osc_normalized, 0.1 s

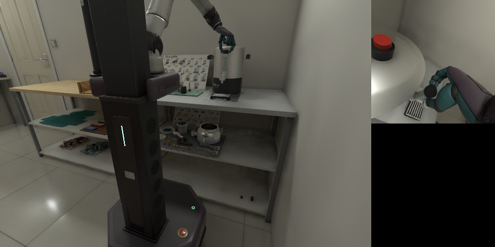R 560 -229 1066, 0 1 -100, -4 -100 -1, 33, tips 14 22 124, 24 70 125, 6 70 125, -9 40 59, -22 40 54. Base. Camera -598 -419 1044, 86 35 -37, 37 -93 -2

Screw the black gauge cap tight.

[-0.004, 0.000, -0.001, -0.004, -0.001, 0.290, 0.35, 0.004, 0.008, 0.000, 0.000, 0.000, 0.000, 0.000, 0.000, 0.000, -0.003, 0.000, 0.022, 0.002, -0.003, 0.018, 0.000, 0.000, 0.000]
